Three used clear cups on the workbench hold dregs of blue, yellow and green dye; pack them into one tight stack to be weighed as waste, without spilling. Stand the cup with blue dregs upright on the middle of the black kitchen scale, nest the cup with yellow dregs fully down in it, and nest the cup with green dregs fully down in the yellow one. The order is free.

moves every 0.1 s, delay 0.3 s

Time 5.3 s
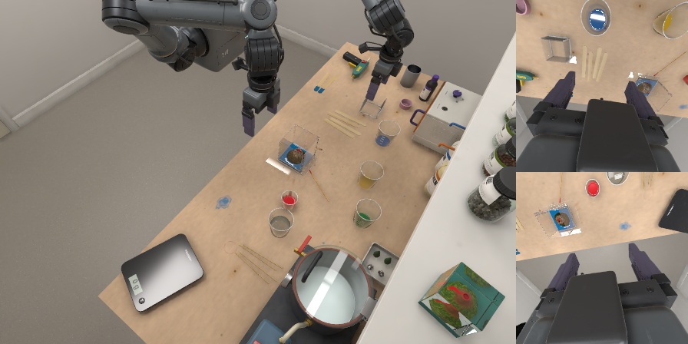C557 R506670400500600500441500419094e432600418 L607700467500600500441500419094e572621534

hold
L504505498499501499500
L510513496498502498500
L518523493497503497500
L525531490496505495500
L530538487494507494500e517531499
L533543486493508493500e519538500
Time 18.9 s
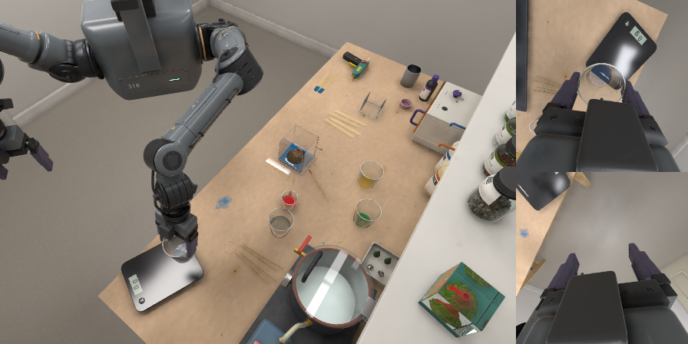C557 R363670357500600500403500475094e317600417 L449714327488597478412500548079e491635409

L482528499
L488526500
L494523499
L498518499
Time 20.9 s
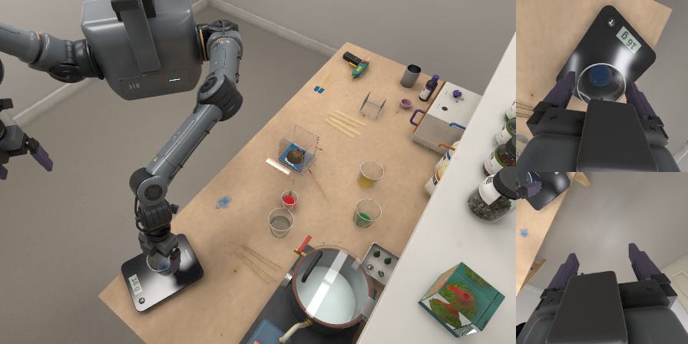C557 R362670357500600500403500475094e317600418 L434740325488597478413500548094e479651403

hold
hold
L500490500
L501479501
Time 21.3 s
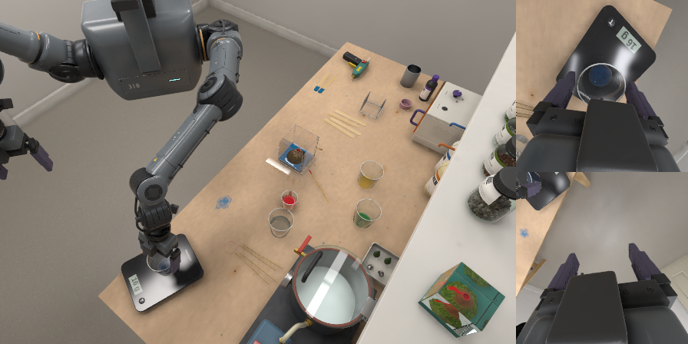C557 R362670357500600500403500475094e317600418 L434740325488597478413500548094e479651403

L502473501
L505473502500499500500
L513477505500497500500e513480506
L523481510501495500500
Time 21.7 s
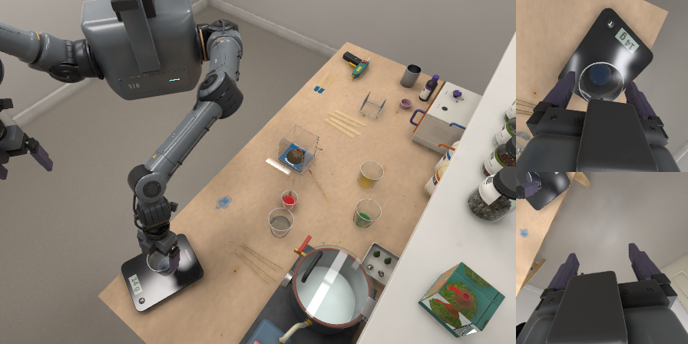C557 R362670357500600500403500475094e317600418 L434735326488597478412500548094e480649404

L536485516501494500500
L546489521500494500500
L555493525500494500500
L559496527500493500500e555490525
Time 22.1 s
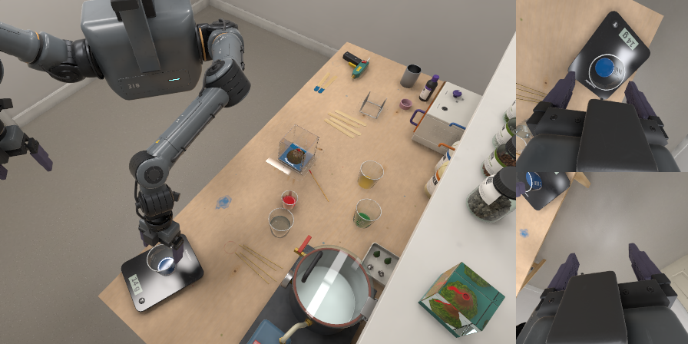C557 R362670357500600500403500475094e317600418 L440725328489597477410500544094e486640406

L560499528500492500500e552492529
L560500528501492500500e549497531
L560500528501493500500e546500533
L560500527500493500500e543501535
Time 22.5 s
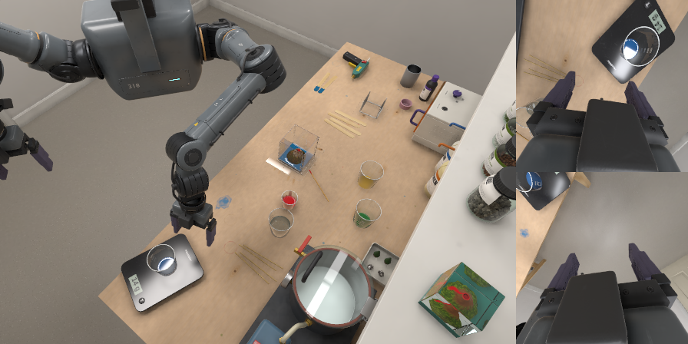C557 R362670357500600500403500475094e317600418 L459721337491597476407500537094e510636415

L560501527500492500500e539502537
L560500528501492500500e535503539
L560500528501492500500e532505540
L560500527500491500500e529507540
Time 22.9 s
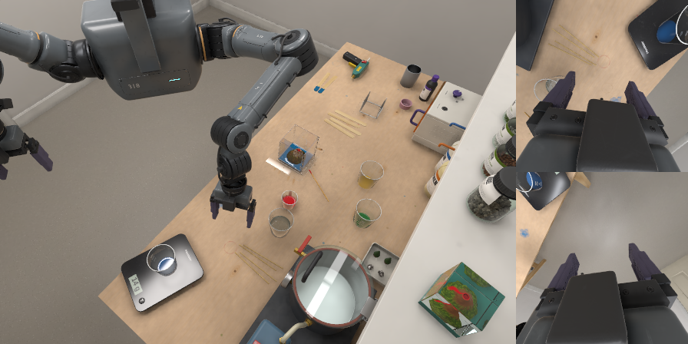C557 R362670357500600500403500475094e317600418 L489721351494597475403500524094e531635431

L560500527500491500500e525508540
L560501528501492500500e522511539
L560500527500492500500e518511537
L560500527500492499500e515510536
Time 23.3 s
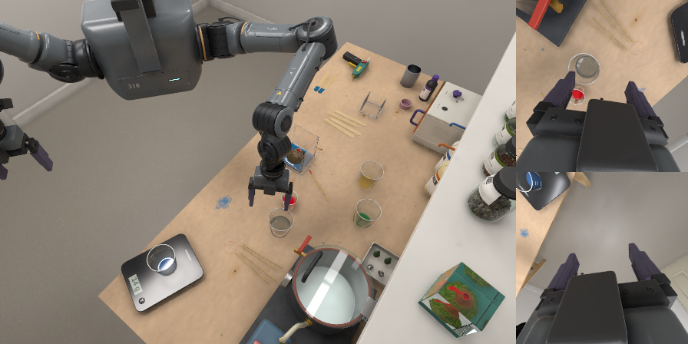C557 R362670357500600500403500475094e317600418 L513721362497597474401500513094e545637449

L559500528500492499500e513513535
L560500528500492500500e510513531
L560500528500493500500
L560501527500493500500
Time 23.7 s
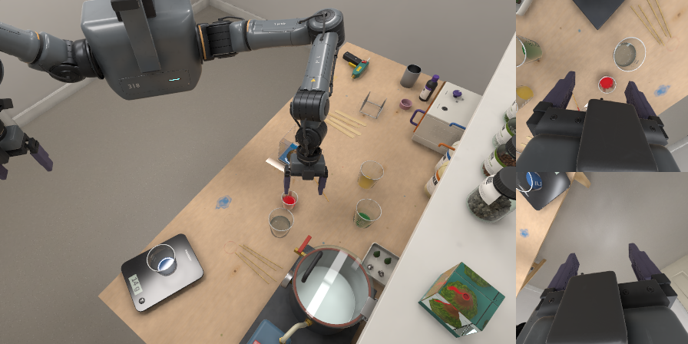C557 R362670357500600500403500475094e317600418 L543721376500597474400500499094e554642466

L560503527501493499500
L560504527501493499500
L558508526500494500500
L554512525500495499500
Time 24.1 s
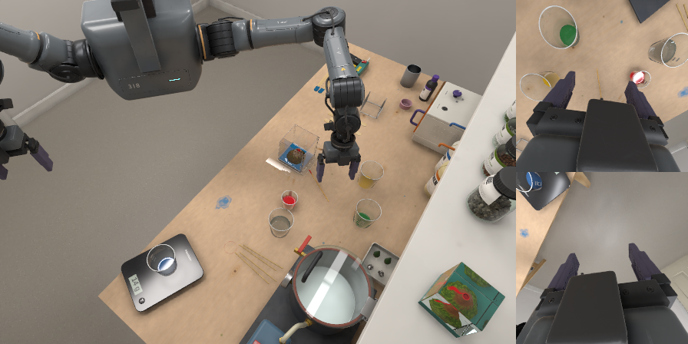C557 R362670357500600500403500475094e317600418 L566721388502597474401499489094e558649480

L544517521500496499500
L533519515500497499500
L521517509
L511513504e501508498
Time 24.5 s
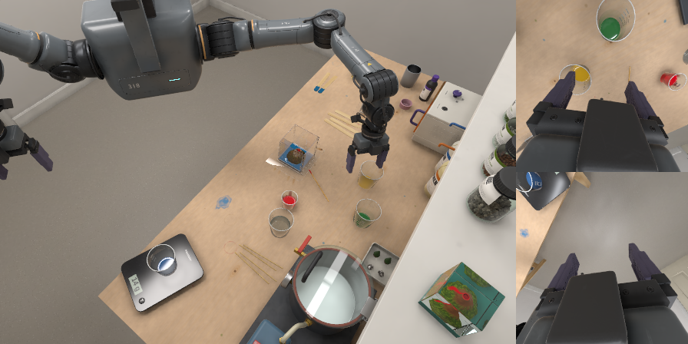C557 R363670357500600500403500475094e317600418 L595725401505597475402499479094e559653484

L504507501500500500500e501508499
L502503501
hold
hold
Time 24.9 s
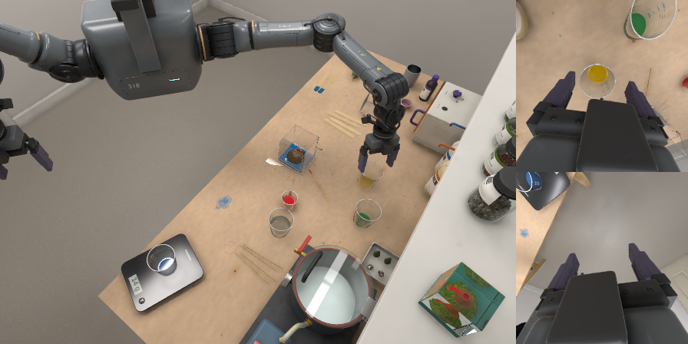C557 R362670357500600500403500475094e317600418 L605732406506597475403500476094e559656483

hold
L500506504
L501511507500500499497
L501517506
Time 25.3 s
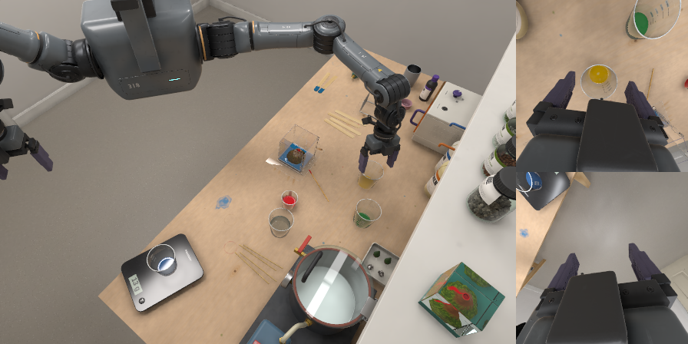C557 R362670357500600500403500475094e317600417 L606733406506597475403500476094e559657483

L500521502
L500520501500500500496
L500516501
L500508500499500500497
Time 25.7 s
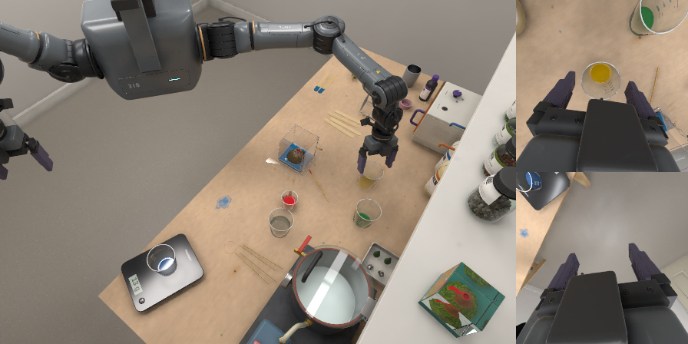C557 R362670357500600500403500475094e317600417 L606737408507597475403501476094e559659485

L500502500
L500500500500500500497
hold
L500500499500500500497
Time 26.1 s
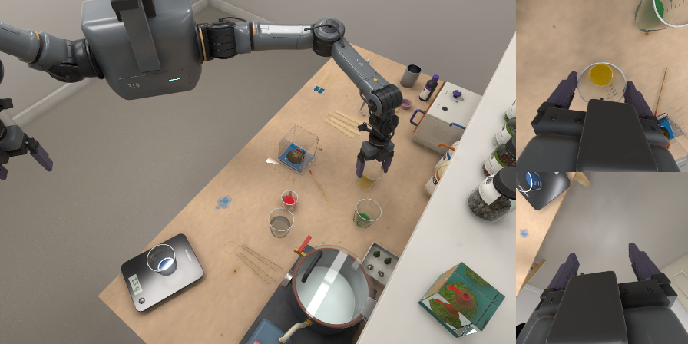C557 R362670357500600500403500475094e317600417 L606744409507597475403501476087e559661485

hold
L500500500500500500497
hold
hold
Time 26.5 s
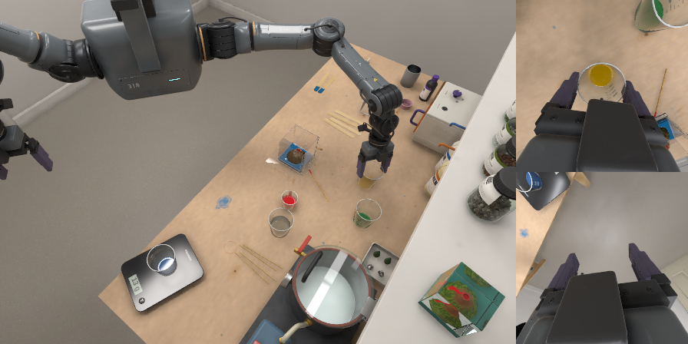C557 R362670357500600500403500475094e317600417 L606744409507597475403501476081e559661485

L500489500
L500477500
L501465500500501500500
L500457500500502500500
